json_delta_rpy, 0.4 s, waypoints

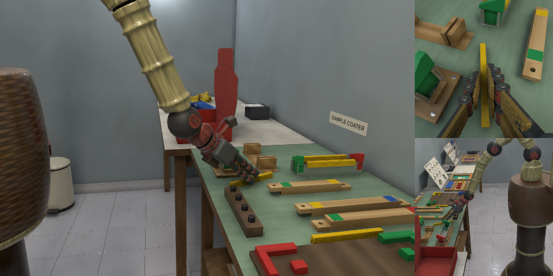R 693 -170 29, 76 -1 -65, -2 -100 0, 11. Base. Camera 135 -795 374, 53 80 -27, 84 -55 1

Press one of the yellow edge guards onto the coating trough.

{"arm": {"position": {"x": -0.6, "y": -0.1, "z": 14.4}, "rotation": {"roll": 0.0, "pitch": 0.0, "yaw": 0.3}, "grip": 0.00}, "base": {"forward": 0.1, "left": 0.1, "turn_left": 0.0}}
